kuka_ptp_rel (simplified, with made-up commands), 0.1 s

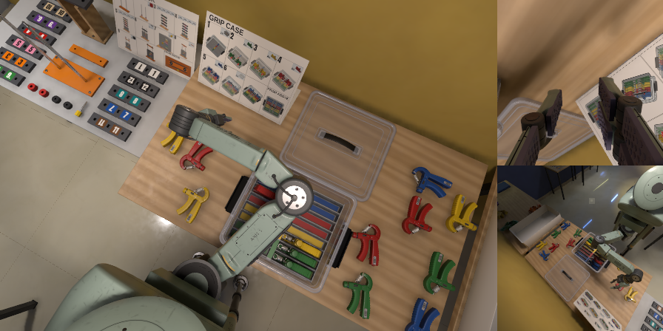R joints 26 110 -83 114 -95 100 -44, 693 187 178, 43 -22 -88, 72 66 19, 36. Torso joints 606. Base. Camera 401 -61 1090, 22 12 -97, 47 -88 0

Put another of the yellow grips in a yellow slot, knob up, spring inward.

PTP_REL {A1 -2.95, A2 -0.66, A3 -0.69, A4 -2.87, A5 0.53, A6 1.66, A7 7.38}
